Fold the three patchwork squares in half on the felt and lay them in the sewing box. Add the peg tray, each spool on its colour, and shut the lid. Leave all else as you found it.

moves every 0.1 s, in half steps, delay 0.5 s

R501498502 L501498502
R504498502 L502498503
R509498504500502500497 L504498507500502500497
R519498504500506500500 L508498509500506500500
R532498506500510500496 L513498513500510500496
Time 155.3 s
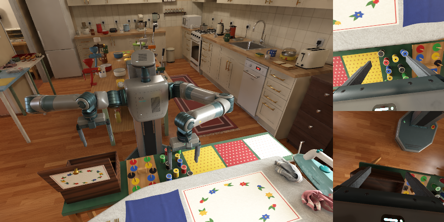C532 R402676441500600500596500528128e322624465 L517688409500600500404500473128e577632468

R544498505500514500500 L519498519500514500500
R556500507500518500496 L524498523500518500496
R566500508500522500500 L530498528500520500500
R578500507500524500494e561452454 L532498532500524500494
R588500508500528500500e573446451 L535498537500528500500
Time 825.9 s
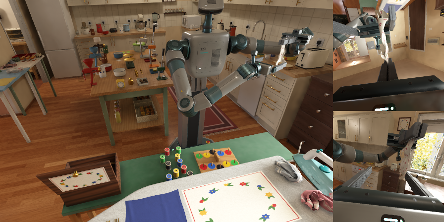C532 R654588509581500558558500419124e526633465 L645558489419500442558500419002e732595598

hold
hold
hold
hold
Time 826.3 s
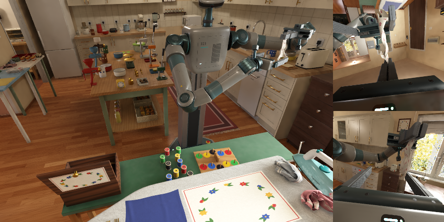C532 R654583509581500558558500419124e526627465 L645552489419500442558500419002e732588598

Re487472482
Re476442466
Re467418455
Re468414457
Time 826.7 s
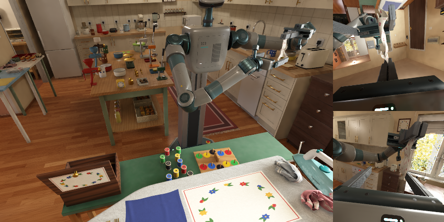C532 R654583509581500558558500419124e526627465 L645552489419500442558500419002e732588598

Re474416462
Re477418467
Re483424473
Re486430478
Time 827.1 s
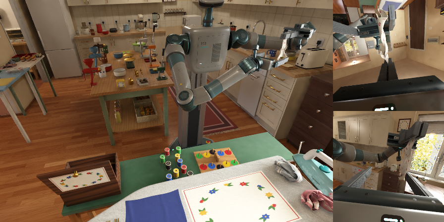C532 R654583509581499558558500419124e524623463 L645552489419500442558500419002e732588598

Re491436482
Re493442485
Re494446487
R496496500499500498500e497464492
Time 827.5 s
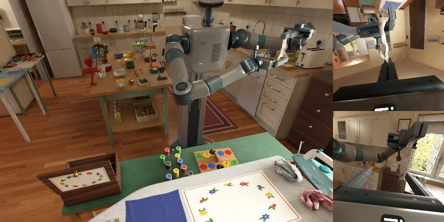C532 R654583509581499558558500419124e519609456 L645552489419500442558500419002e732588598

R494496499502500496500e499492498
R494492499506500491500
R492488498511500484500
R490482495516500476500
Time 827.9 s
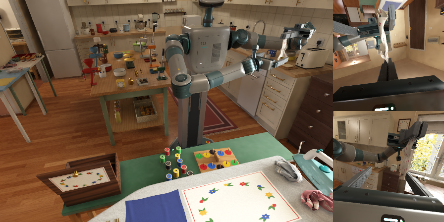C532 R654583509581499558558500419124e517598453 L645552489419500442558500419002e732588598

R487480494521500470500
R485478491525500465500
R485476491527498461500
R484474489527500461500
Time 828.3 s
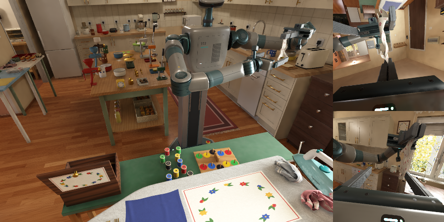C532 R654582509581496558558500419124e516595452 L645552489419500442558500419002e732588598

R484474489527500461500
R484476489526500462500
R485478491525500465500
R485478491524500466500
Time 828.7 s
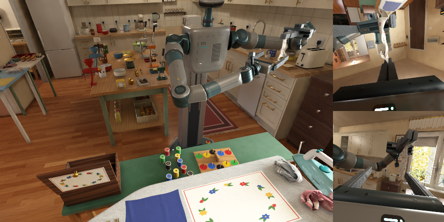C532 R652579508579476557558500419124e517614458 L645552489419500442558500419002e732588598

R486478492523500469500
R486480492521500470500
R486480492521500470500
R485480491521502470500
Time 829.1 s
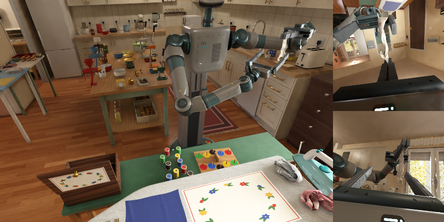C532 R650575505571452552559499419124e522638473 L645552489419500442558500419002e732588598

R485478491523500469500e560542583
R485478491523500469500
R486478492522500467500
R489482493518500472500e555518560
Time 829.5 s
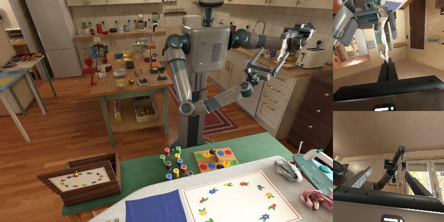C532 R648572504561435544559500419124e530652487 L645552489419500442558500419002e732588598

R491488496512500481500e535508537
R493492497506500491500e516502514
R494496499e508500505
Re503500501
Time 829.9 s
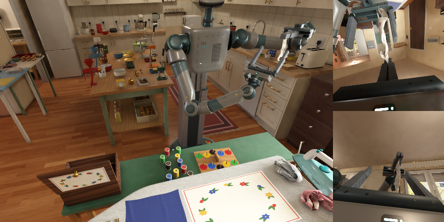C532 R646569502549420535558500419124e539660501 L645552489419500442558500419002e732588598

L495498503
hold
R498498504
hold
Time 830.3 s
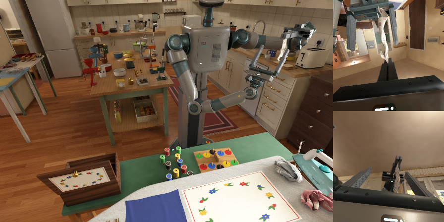C532 R646567501540413530558499419124e546662509 L645552489419500442558500419002e732588598

hold
R496498505
hold
hold
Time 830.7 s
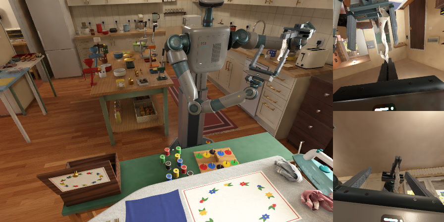C532 R645567501540413529558500419124e546662509 L645552489419500442558500419002e732588598

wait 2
Re498494489
Re487486468
Re478478447
Re473470434
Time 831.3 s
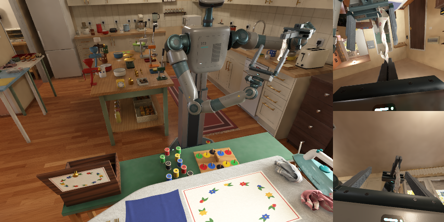C532 R645567501540413529558500419124e546663509 L645552490419500442558500419002e732588598

Re472464430
Re472460430
Re475456431
Re478452431
Re480448432
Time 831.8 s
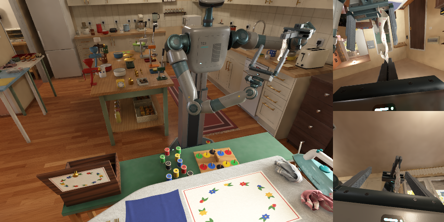C532 R645567501540413529558500419124e544661505 L645552490419500442558500419002e732588598

Re483446432
R496494500504500495500e496458453
R492488495511500484500e522484491
R489480493519500474500
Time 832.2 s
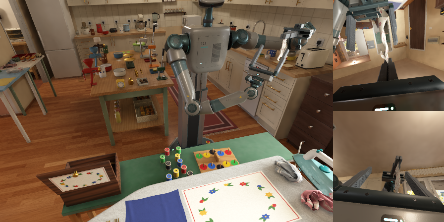C532 R645567501540413529558500419124e539656494 L645552489419500442558500419002e732588598

R486476492524500466500
R485474491526500462500
R482474490527500461500
R484476489526500462500
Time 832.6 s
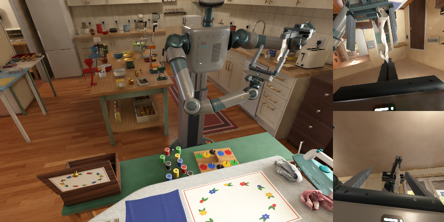C532 R645567501540413529558500419124e536648484 L645552489419500442558500419002e732588598

R485478491524500466500e572506558
R486480492520500471500e561498544
R488484496515500479500e545492526
R491490496510500486500e530492514
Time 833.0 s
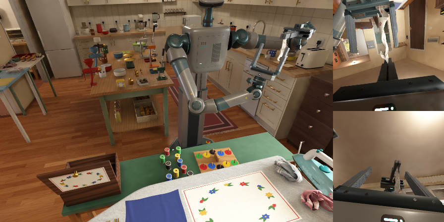C532 R644564500525405518558500419124e544650490 L645552490419500442558500419002e732588598

R493494500506500491500e518494505
hold
hold
hold
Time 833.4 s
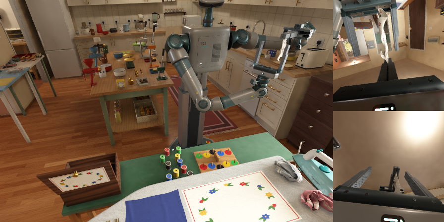C532 R642561498506400505558499419124e556652500 L645552490419500442558500419002e732588598

R502494496500500500486
R506492491500500500466
R513488487e516478485
R517486482500500500476e518472479
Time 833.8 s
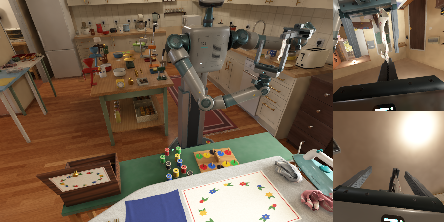C532 R641560497499400500558499419124e560652502 L645552490419500442558500419002e732588598

R519484481e520470480
R520484480500500500480e524472485
R518486484e521472484
R515488486e518474484
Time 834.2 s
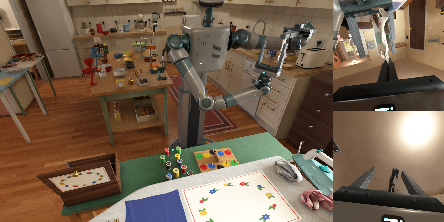C532 R642559497499400500558500419089e560651502 L645552490419500442558500419002e732588598

R509492492e510480486
R502494496
hold
R497496502500500500483
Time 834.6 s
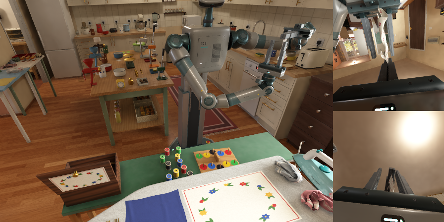C532 R645557493499400500558499419045e563647499 L645552489419500442558500419002e732588598

hold
hold
R496498500
hold
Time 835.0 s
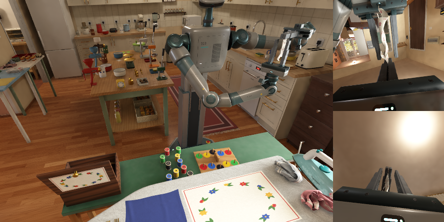C532 R648556491499400500558500419045e565644497 L645552489419500442558500419002e732588598

hold
hold
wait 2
R496498500
hold
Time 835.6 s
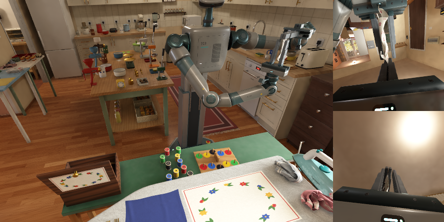C532 R648556491499400500558500419028e565644497 L645552490419500442558500419002e732588598

hold
R497498502500500500490
hold
hold
hold
R495498503500500500492
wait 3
